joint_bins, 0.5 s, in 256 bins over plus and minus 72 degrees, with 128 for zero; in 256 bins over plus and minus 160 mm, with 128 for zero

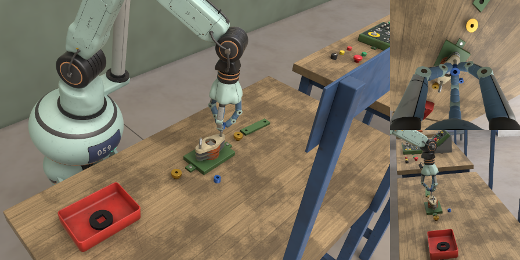R joints -18 12 101 -5 57 29, 427 135 109, 0 -2 -100, 99 -15 1, 14, tips 0 -14 146, 13 7 147, -14 8 146. Torso joints 190. Base. Camera 911 -649 791, -47 63 -61, 78 62 5

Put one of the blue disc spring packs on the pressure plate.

128 129 129 128 125 128 1 128 128 128 128 128 128 128 128 128 128 128 128 128
